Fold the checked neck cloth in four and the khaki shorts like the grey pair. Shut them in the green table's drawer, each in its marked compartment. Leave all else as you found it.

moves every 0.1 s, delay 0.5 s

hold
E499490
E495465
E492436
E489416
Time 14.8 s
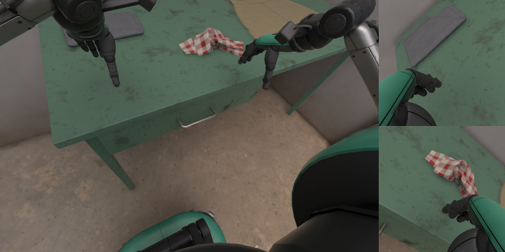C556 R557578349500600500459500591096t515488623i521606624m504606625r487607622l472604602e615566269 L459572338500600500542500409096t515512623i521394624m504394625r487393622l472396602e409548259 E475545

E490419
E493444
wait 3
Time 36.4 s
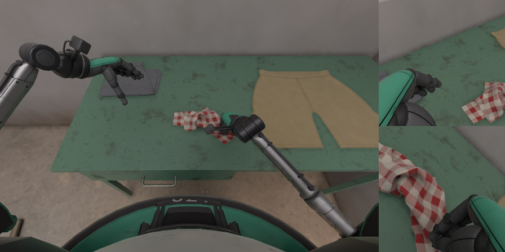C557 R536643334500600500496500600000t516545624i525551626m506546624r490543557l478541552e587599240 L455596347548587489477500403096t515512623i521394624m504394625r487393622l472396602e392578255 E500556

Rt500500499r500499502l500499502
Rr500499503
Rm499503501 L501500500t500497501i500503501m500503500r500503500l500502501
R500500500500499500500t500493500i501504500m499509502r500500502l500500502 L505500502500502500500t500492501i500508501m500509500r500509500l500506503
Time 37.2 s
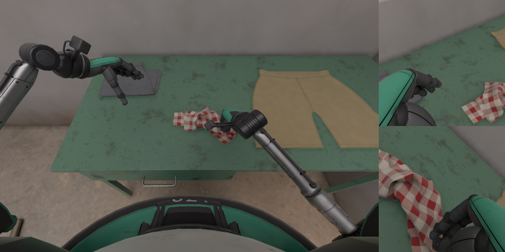C557 R535640335500600500496500600000t516545623i525552626m505548624r490541560l479540555e587599241 L455596347548587489477500403096t515512623i521394624m504394625r487393622l472396602e392578255 E500556

R502499499500494500500t499497500 L532507513503507507500t500487500i500511500m500512500r500512500l501512503
R503499499499494500500r500501501l501499502 L534509513504508507500t500488500i500511500m500512500r500512500l500515502
R503499499499494500500 L535511513504508507500t500490500i500510500m500507500r500506500l500512500
R503499499499494500500t500501501i500499500m501499500 L534513513504508507500t500493499i500504499m500502499r500505500l500507499
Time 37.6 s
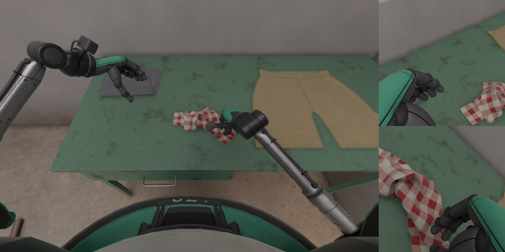C557 R536640334500600499493501600020t516529624i526564627m504565627r490540563l478540557e588598241 L459596348546588488474500404079t515500624i521407626m504406625r488406622l472403606e394579259 E500556

R503499499499494500500 L533513512504509507500t500501500i500502500m500502500l500499500
R503499499499494500500 L531514511504509508500t500502500m500501500r500503500l500502500
R502499499499493500500 L530516511504508508500t501491498i500507499m500503499
R502499499499493500500 L529517510503508507500t500498500i500502500m500502500l500502500
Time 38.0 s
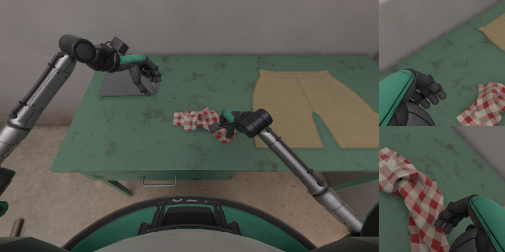C557 R537640334500600499485501599038t515520624i524573626m505573626r490540566l478540559e591597242 L472599353537592487464501407049t515485624i521421626m504421625r488421622l473417610e402581269 E500556

R502499499499494500500 L528518509503508507500t500494499i500504499m500502500l500501500
R503499498499494499500 L527518509504508507500t500488498i500506499m500504500
R503499498499494500500 L526519509504508507500t499502501i500498501m500500501
R502499498499493500500 L525520508504508507500i500496501
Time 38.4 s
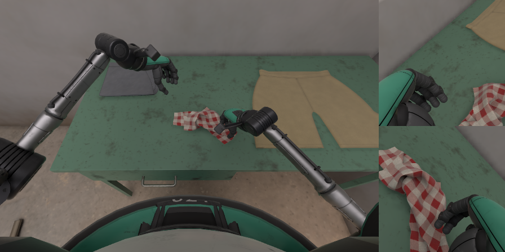C557 R538640334501600498478502598037t515521625i524572626m506573626r490540566l479539560e594595242 L483604358527596487454501411040t515481624i521426625m504425625r488426622l473422609e412581278 E500556

R503499499500493500500 L524520507504509507500
R502499499500494500500 L523521507504509507500i500498500
R503500499499494500500 L522521507504508507500
R502500499499493500500 L520522506503507505500
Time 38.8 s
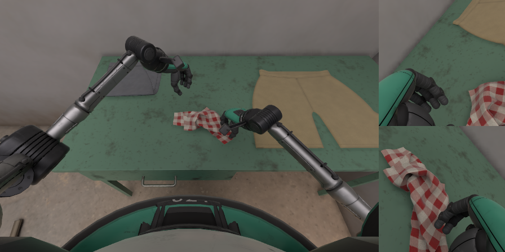C557 R539639333502600496468504595036t515521625i524572626m506572626r490540566l479539560e596593244 L496613363513599490442499418027t516472623i521432624m504428625r488427622l473425609e422581285 E500556

R502500499500492500500 L518524505502506503500
R502500499500491500500 L516527505501505501500
R503500499500491500500 L515526505501504500500
R502499499500493500500 L512524504500503500500
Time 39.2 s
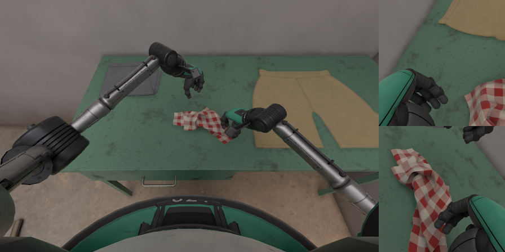C557 R540639332502600496459504591036t515521625i524572626m506572626r490540566l479539560e599591244 L506621366502600493433496426035t514478625i521428625m504427626r488427622l473425609e432580289 E500556

R501499499500494500500 L509521502500503500500
R501500499500495500500 L506516501
L504511501501501499500
R500500500500499500500
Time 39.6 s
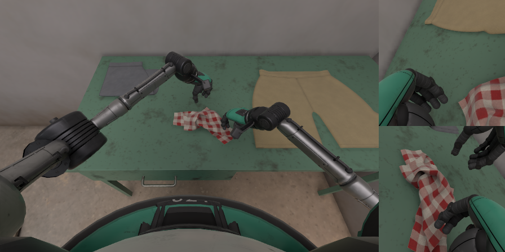C557 R541639332503600496449505586036t515521625i524572626m506572626r490540566l479539560e602589245 L513631369496600496426494433036t514478625i521428625m504427626r488427622l473425609e442579291 E500556

hold
L500500500
hold
hold
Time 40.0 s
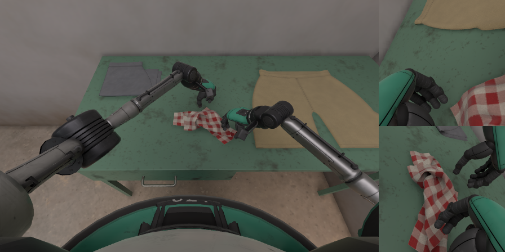C557 R541639332503600496441505581036t515521625i524572626m506572626r490540566l479539560e604587246 L517640370495600496423494436036t514478625i521428625m504427626r488427622l473425609e449578292 E500556

L500503499
L499507499
L499511499
L500512500
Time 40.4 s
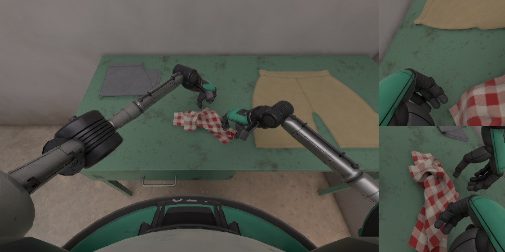C557 R541639332503600496441505580036t515521625i524572626m506572626r490540566l479539560e604587247 L518642370496600497423495436036t514478625i521428625m504427626r488427622l473425609e450579292 E500556

L500514500
L500514499
L500514499
L500513499e505497502
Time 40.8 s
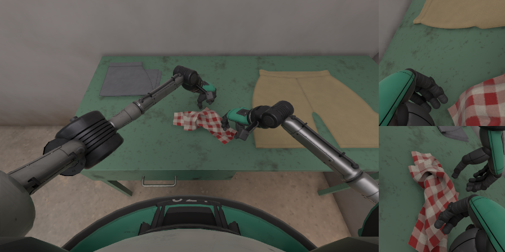C557 R541639332503600496441505580036t515521625i524572626m506572626r490540566l479539560e604587247 L518643370496600497423495436036t514478625i521428625m504427626r488427622l473425609e450579291 E500556

L500512500e504496503
L499509500e502497503
hold
L500501500
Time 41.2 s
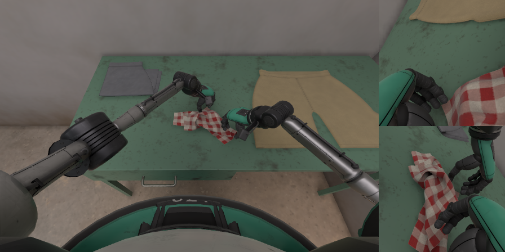C557 R541639332503600496441505580036t515521625i524572626m506572626r490540566l479539560e604587247 L518648370496600497423495436036t514478625i521428625m504427626r488427622l473425609e453579291 E500556

hold
hold
hold
L500501500
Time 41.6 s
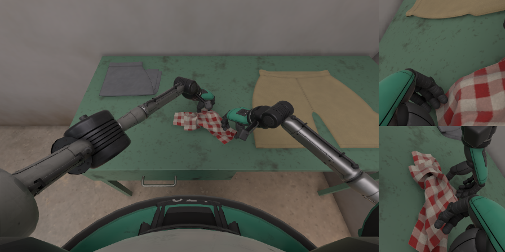C557 R541639332503600496441505580036t515521625i524572626m506572626r490540566l479539560e604587246 L517654369496600497423495436036t514478625i521428625m504427626r488427622l473425609e455578292 E500556

L500502500
L500502500
hold
Lt501501500
hold
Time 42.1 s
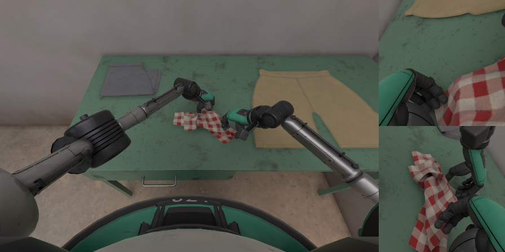C557 R541639332503600496441505580036t515521625i524572626m506572626r490540566l479539560e604587247 L518654369496600497423495436036t514478625i521428625m504427626r488427622l473425609e455578292 E500556

Lm500500499
L500502500e500497503
L500503500e500496503
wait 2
Lt500497499i500502500m500502500r500503500l500503500
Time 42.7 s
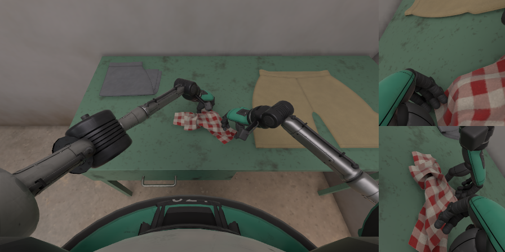C557 R541639332503600496441505580036t515521625i524572626m506572626r490540566l479539560e604587247 L518655369496600497423495436036t515479625i521428625m504428626r488427622l473425609e455578292 E500556

Lt500494500i500504500m500504501r500505500l500505500
L499503499t500495500i500504500r500505500l500505500
Lt500496500i500504500m500504500r500505500l500505500
Lt500496500i500504500m500505500r500505500l500505500
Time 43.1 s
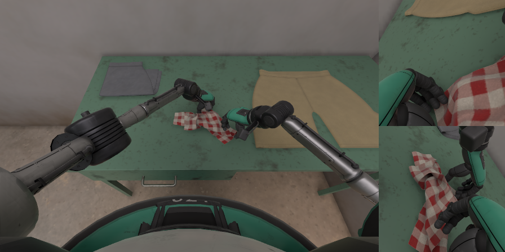C557 R541639332503600496441505580036t515521625i524572626m506572626r490540566l479539560e604587247 L518655370496600497423495436036t515479625i521429625m504428625r488427622l473425609e455577293 E500556

Lt500496500i500504500r500505500l500505500
Lt500496500i500504500m500504500r500505500l500505500
Lt500495500i500504500m500504500r500505500l500505500
Lt500495500i500504500m500504500r500505500l500505500
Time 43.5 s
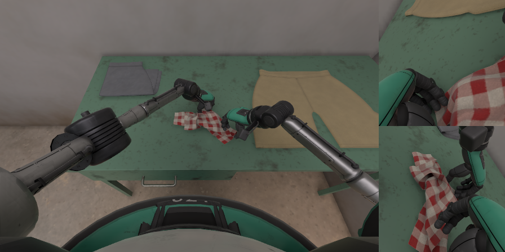C557 R541639332503600496441505580036t515521625i524572626m506572626r490540566l479539560e604587247 L518655370497600497423496436028t515475624i521432625m504431625r488432622l473429609e455577293 E500556

Lt500495500i500504500m500504500r500505500l500505500
Lt500494499i500504500m500504500r500505500l500505500
Lt500494499i500504500m500505500r500505500l500505500
Lt500494499i500504500m500505500r500505500l500505500
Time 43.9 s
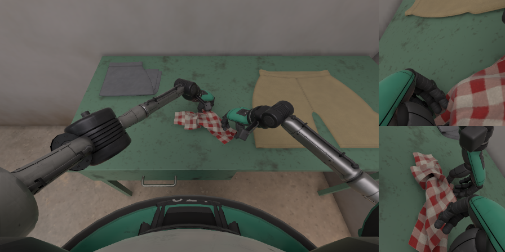C557 R541639332503600496441505580036t515521625i524572626m506572626r490540566l479539560e604587247 L518655370496600497423496436019t515471625i521437625m504437625r488439622l472436609e455577293 E500556

Lt500495500i500504500m500505500r500506500l500505500
Lt500495500i500505500m500505500r500506500l500505500
Lt500495500i500505500m500505500l501504500
Lt500493500i500506500m500505500
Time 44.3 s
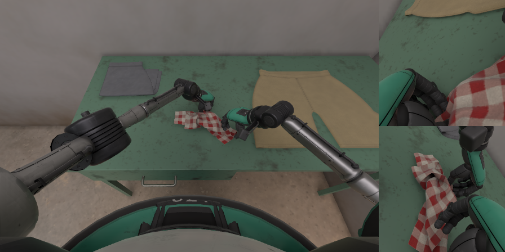C557 R541639332503600496441505580036t515521625i524572626m506572626r490540566l479539560e604587247 L518655370496600497423495436011t515467625i521441625m504441625r488444622l472442609e455577293 E500556

Lt500497499i500507498m500506499
Lt501492498i500504499m500503499
Lt501486496i499506498m500504498
Lt502482495i499507498m500504498
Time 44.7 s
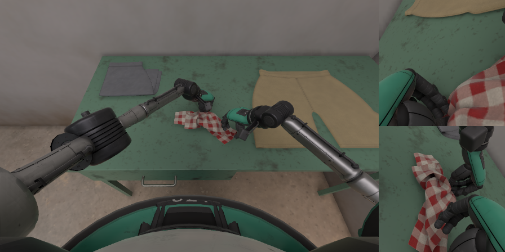C557 R541639332503600496441505580036t515521625i524572626m506572626r490540566l479539560e604587247 L518655370496600497423495436001t515463625i521446626m504447626r487452622l472449609e455577293 E500556

hold
hold
hold
hold
hold
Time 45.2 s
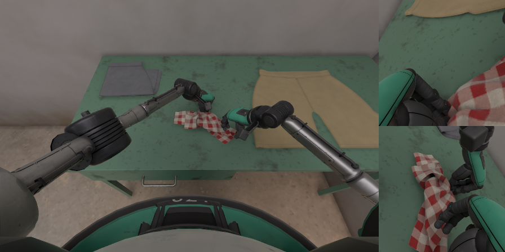C557 R541639332503600496441505580036t515521625i524572626m506572626r490540566l479539560e604587247 L518655370496600497423495436000t514463626i521448626m504450626r488453622l473451609e455577293 E500556

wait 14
L499501499t502478492i499510496m501506497
L498497499t502476491i499511495
L499492500
L499488501t503475491
R500499499 L498485501e489496504
L497485500e488496504
L497485501m501507496e489497503
L496486501
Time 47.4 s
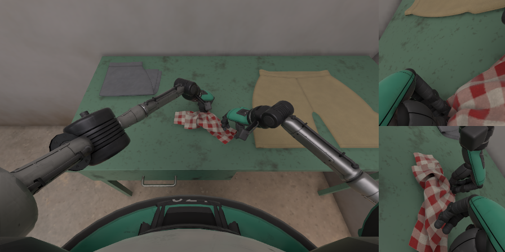C557 R541639332503600496441505580036t515521625i524572626m506572626r490540566l479539560e604587247 L517655369496600497423495436000t514463626i521450626m504449626r488453622l473451609e454577292 E500556

L495486501
L495486501
L494487502
L493488502
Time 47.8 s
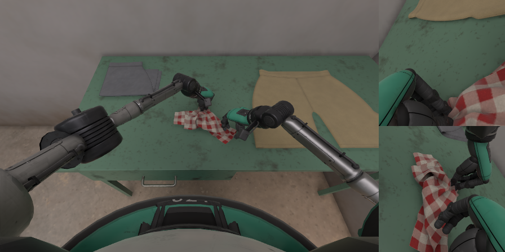C557 R541639332503600496441505580036t515521625i524572626m506572626r490540566l479539560e604587246 L517649370496600497423495436000t514463626i521450626m504449626r488453622l473451609e450576294 E500556

L494490501
L495493501
L498496501499501500500
hold
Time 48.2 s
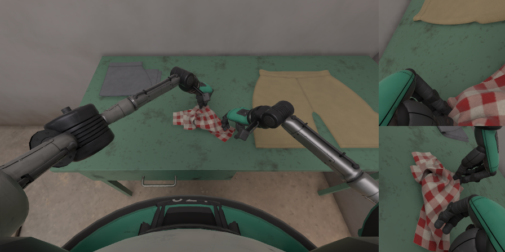C557 R541639332503600496441505580036t515521625i524572626m506572626r490540566l479539560e604587246 L515644370496600497423495436000t515463626i521450626m504449626r488453622l473451609e445575294 E500556

hold
hold
L499496498501499500500
L498492497
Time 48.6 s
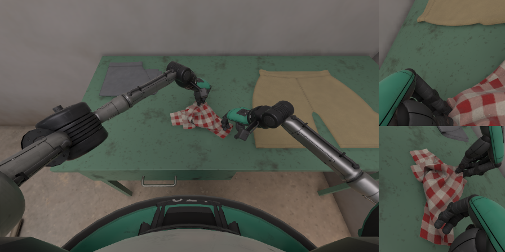C557 R541639332503600496441505580036t515521625i524572626m506572626r490540566l479539560e604587246 L513640371496600497423495436000t515463626i521450626m504449626r488453622l473451609e442575295 E500556

L497488495500499500500
L497484494500498500500
L496481492501498499500
L496480492501498499500
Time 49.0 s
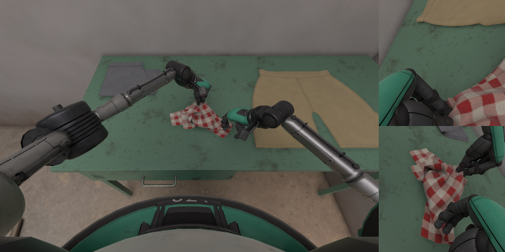C557 R541639332503600496441505580036t515521625i524572626m506572626r490540566l479539560e604587246 L512639371496600496423495437000t515463626i521450626m504449626r488453622l473451609e443574295 E500556

L496480492500498499500
L496480492500498499500
L496480492500498500500
L496480492500498500500
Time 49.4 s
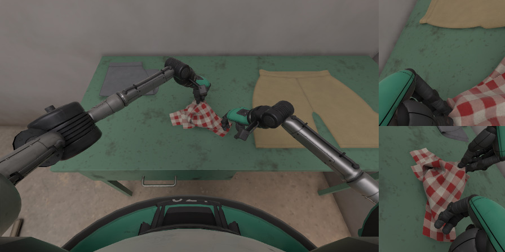C557 R541639332503600496441505580036t515521625i524572626m506572626r490540566l479539560e604587246 L511635369496600497424495435000t515463626i521450626m504449626r488453622l473451609e438575294 E500556

L497480491500498499500
L496480491500498499500
L496480492501497499500
L496480493e489494501
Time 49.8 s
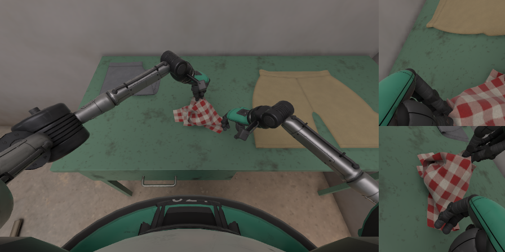C557 R541639332503600496441505580036t515521625i524572626m506572626r490540566l479539560e604587246 L510626366498600498426497433000t515463626i521450626m504449626r488453622l473451609e432575293 E500556

L496481492500498500500
L497482493500498500500
L498485495
L498490496500499500500
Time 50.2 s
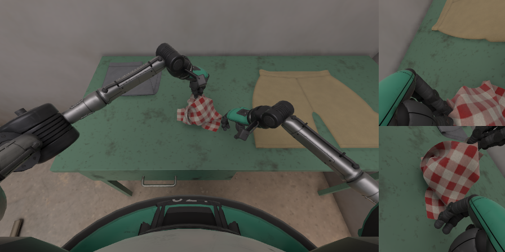C557 R541639332503600496441505580036t515521625i524572626m506572626r490540566l479539560e604587246 L508618363499600499428498430000t515463626i521450626m504449626r488453622l473451609e427574292 E500556

hold
hold
L500500500
hold
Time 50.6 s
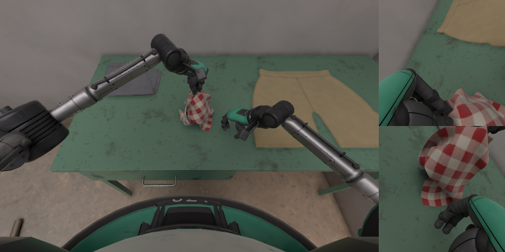C557 R541639332503600496441505580036t515521625i524572626m506572626r490540566l479539560e604587246 L507610360500600500431500428000t515463626i521450626m504449626r488453622l473451609e423572292 E500556

hold
hold
hold
L500499500
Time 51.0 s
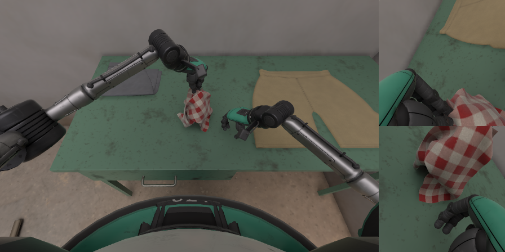C557 R541639332503600496441505580036t515521625i524572626m506572626r490540566l479539560e604587246 L506608359500600500431500427000t515463626i521450626m504449626r488453622l473451609e422571292 E500556

L498494499
L496487498501499499500
L494479496502498498500
L493474495502498498500
L493471495501498499500
L492470495501498499500
L492470495502497498500
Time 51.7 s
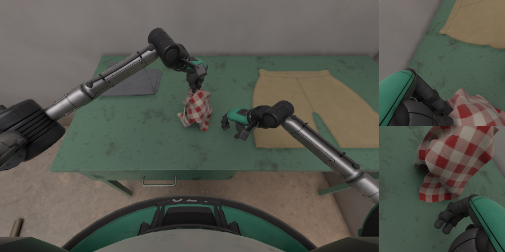C557 R541639332503600496441505580036t515521625i524572626m506572626r490540566l479539560e604587246 L506607359500600500431500427000t515463626i521450626m504449626r488453622l473451609e422571292 E500556

L492471495502497498500
L492471496502498499500
L493472496501498499500
L494477496501498499500
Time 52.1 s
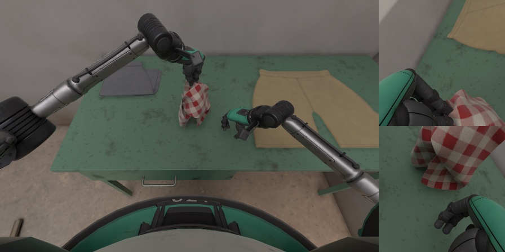C557 R541639332503600496441505580036t515521625i524572626m506572626r490540566l479539560e604587246 L503596357502600502434503425000t515463626i521450626m504449626r488453622l473451609e418569292 E500556

L495483497
L497490499
hold
hold
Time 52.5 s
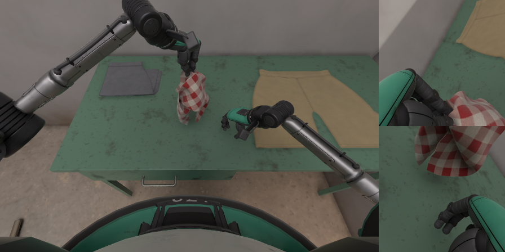C557 R541639332503600496441505580036t515521625i524572626m506572626r490540566l479539560e604587246 L501585355504600505436507423000t515463626i521450626m504449626r488453622l473451609e415566292 E500556

hold
hold
hold
hold
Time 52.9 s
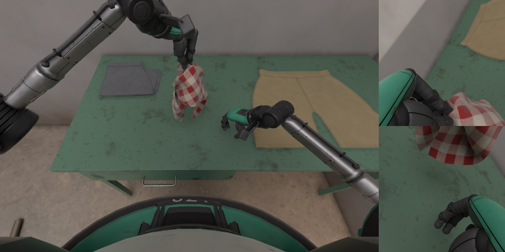C557 R541639332503600496441505580036t515521625i524572626m506572626r490540566l479539560e604587246 L499578354505600507438508422000t515463626i521450626m504449626r488453622l473451609e413564293 E500556

hold
hold
hold
L500500499
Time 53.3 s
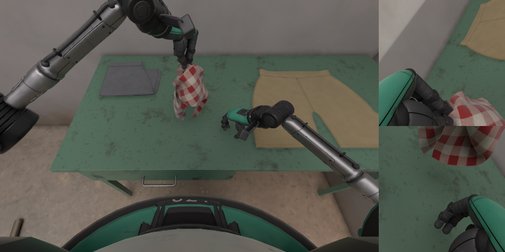C557 R541639332503600496441505580036t515521625i524572626m506572626r490540566l479539560e604587246 L499578354505600506438508422000t515463626i521450626m504449626r488453622l473451609e413564293 E500556

hold
hold
hold
hold
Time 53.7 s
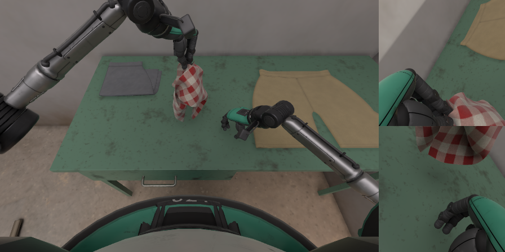C557 R541639332503600496441505580036t515521625i524572626m506572626r490540566l479539560e604587246 L499578354505600506438508422000t515463626i521450626m504449626r488453622l473451609e413564293 E500556

hold
hold
hold
hold
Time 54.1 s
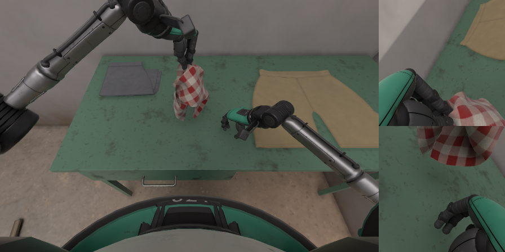C557 R541639332503600496441505580036t515521625i524572626m506572626r490540566l479539560e604587246 L499578354505600506438508422000t515463626i521450626m504449626r488453622l473451609e413564293 E500556

hold
hold
hold
hold
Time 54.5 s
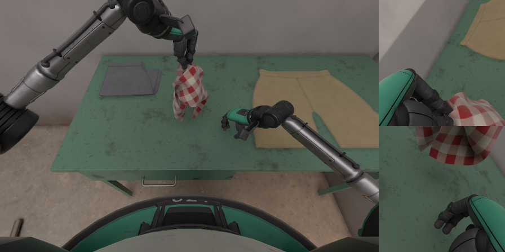C557 R541639332503600496441505580036t515521625i524572626m506572626r490540566l479539560e604587246 L499578354505600506438508422000t515463626i521450626m504449626r488453622l473451609e413564293 E500556

hold
hold
hold
hold
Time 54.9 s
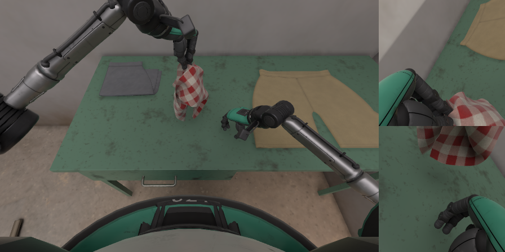C557 R541639332503600496441505580036t515521625i524572626m506572626r490540566l479539560e604587246 L499578354505600506438508422000t515463626i521450626m504449626r488453622l473451609e413564293 E500556

hold
hold
hold
hold
Ri500501500
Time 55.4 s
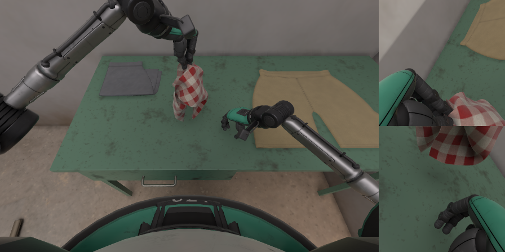C557 R541639332503600496441505580036t515521625i524572626m506572626r490540566l479539560e604587246 L499578354505600506438508422000t515463626i521450626m504449626r488453622l473451609e413564293 E500556

Rt500495500i499507501m500503500r500499502
Rt499484502i499517502m499513502r499499518l501498508
Rt500475500i498527500m499521502r497517544l500504531
Rt500473497i498525497m498524500r497553551l496531546
Rm498520498r498558535l493562533
Rm499513498r500543510l494555511
Rr500521499l496530496
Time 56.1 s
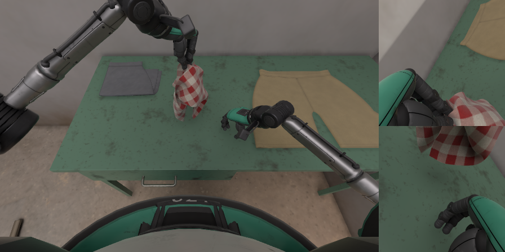C557 R541639332503600496441505580038t515520625i524574626m506573626r490540567l479539560e604587246 L499578354505600506438508422000t515463626i521450626m504449626r488453622l473451609e413564293 E500556

Rr500511498l499510496
Rl499506497
Rl499505498
hold
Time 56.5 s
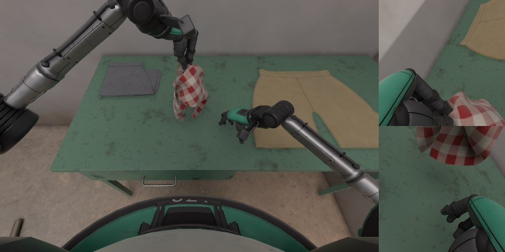C557 R541639332503600496441505580096t515491624i522603625m504600627r487584623l477570609e604587246 L499578354505600506438508422000t515463626i521450626m504449626r488453622l473451609e413564293 E500556

hold
hold
hold
hold
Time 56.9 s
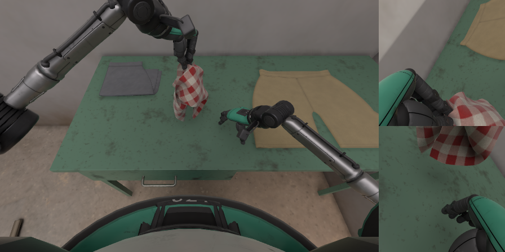C557 R541639332503600496441505580096t515488623i521604625m504606626r487606622l472602604e604587246 L499578354505600506438508422000t515463626i521450626m504449626r488453622l473451609e413564293 E500556

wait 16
R500498501499500502500t500511502i500494501m500495500r500495500l500495503 L501498500
R501495502498501504500t500517502i500489501m500489500r500489500l500491505 L501497500500502500500
R502492503497502506500t500516501i500490500m500489500r500489500l501490505 L501495499500504500500
R502490503495503508500t500511500i500494499m500489500r500489500l501490504 L501493498500505500500
R502487505494503511500t500510500i500493499m500489500r500489500l500490502 L501491498501506499500
R501485506494504513500t500513500i500490500m500488500r500489500l500488501 L501491498500507499500
R501484506493504514500i500489500m500488500r500488500l500490500 L501490498500508500500
